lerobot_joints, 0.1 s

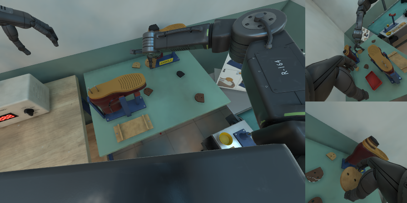R joints 93 17 -113 83 55 -65 94, 618 -48 193, 2 0 -100, 98 -22 1, 62, tips 12 3 104, 20 77 105, 6 78 105, -9 34 48, -18 35 43. L joints -36 113 44 99 134 -64 -44, 482 302 410, 0 0 -100, -45 89 0, 66, tips 13 0 105, 18 -79 105, 3 -79 105, -10 -79 102, -23 -79 90. Torso joints 858. Base. Head -5 61. Camera 120 -5 661, 48 -5 -87, -10 -100 0
{"right_j1.pos": 93.3, "right_j2.pos": 16.9, "right_j3.pos": -113.2, "right_j4.pos": 83.4, "right_j5.pos": 54.7, "right_j6.pos": -65.2, "right_j7.pos": 94.4, "right_grip.pos": 77, "right_thumb_x.pos": 12.5, "right_thumb_y.pos": 3.0, "right_thumb_z.pos": 104.5, "right_index_x.pos": 19.7, "right_index_y.pos": 77.3, "right_index_z.pos": 105.1, "right_middle_x.pos": 5.7, "right_middle_y.pos": 77.6, "right_middle_z.pos": 105.0, "right_ring_x.pos": -8.6, "right_ring_y.pos": 34.3, "right_ring_z.pos": 48.3, "right_little_x.pos": -18.1, "right_little_y.pos": 34.7, "right_little_z.pos": 43.5, "left_j1.pos": -35.9, "left_j2.pos": 112.8, "left_j3.pos": 43.6, "left_j4.pos": 98.8, "left_j5.pos": 133.7, "left_j6.pos": -64.2, "left_j7.pos": -44.4, "left_grip.pos": 82, "left_thumb_x.pos": 12.6, "left_thumb_y.pos": -0.1, "left_thumb_z.pos": 104.5, "left_index_x.pos": 17.7, "left_index_y.pos": -78.8, "left_index_z.pos": 105.2, "left_middle_x.pos": 3.4, "left_middle_y.pos": -79.1, "left_middle_z.pos": 105.2, "left_ring_x.pos": -10.5, "left_ring_y.pos": -79.5, "left_ring_z.pos": 102.2, "left_little_x.pos": -23.4, "left_little_y.pos": -78.8, "left_little_z.pos": 90.3, "t1.pos": 858.4, "forward.pos": 0.0, "left.pos": 0.0, "turn_left.pos": 0.0, "pan.pos": -5.5, "tilt.pos": 60.7}

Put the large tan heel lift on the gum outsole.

{"right_j1.pos": 99.3, "right_j2.pos": 15.1, "right_j3.pos": -109.7, "right_j4.pos": 90.6, "right_j5.pos": 59.2, "right_j6.pos": -69.3, "right_j7.pos": 91.8, "right_grip.pos": 59, "right_thumb_x.pos": 13.5, "right_thumb_y.pos": 23.9, "right_thumb_z.pos": 103.1, "right_index_x.pos": 18.9, "right_index_y.pos": 67.7, "right_index_z.pos": 105.0, "right_middle_x.pos": 5.3, "right_middle_y.pos": 69.0, "right_middle_z.pos": 104.2, "right_ring_x.pos": -8.6, "right_ring_y.pos": 35.3, "right_ring_z.pos": 47.3, "right_little_x.pos": -17.8, "right_little_y.pos": 34.7, "right_little_z.pos": 43.3, "left_j1.pos": -36.0, "left_j2.pos": 112.8, "left_j3.pos": 43.5, "left_j4.pos": 99.0, "left_j5.pos": 133.6, "left_j6.pos": -64.0, "left_j7.pos": -44.4, "left_grip.pos": 83, "left_thumb_x.pos": 12.9, "left_thumb_y.pos": 0.6, "left_thumb_z.pos": 104.5, "left_index_x.pos": 17.7, "left_index_y.pos": -79.4, "left_index_z.pos": 105.1, "left_middle_x.pos": 3.4, "left_middle_y.pos": -79.1, "left_middle_z.pos": 105.3, "left_ring_x.pos": -10.5, "left_ring_y.pos": -79.3, "left_ring_z.pos": 102.2, "left_little_x.pos": -23.8, "left_little_y.pos": -80.2, "left_little_z.pos": 89.7, "t1.pos": 859.8, "forward.pos": 0.3, "left.pos": 0.0, "turn_left.pos": 0.0, "pan.pos": -5.5, "tilt.pos": 60.7}
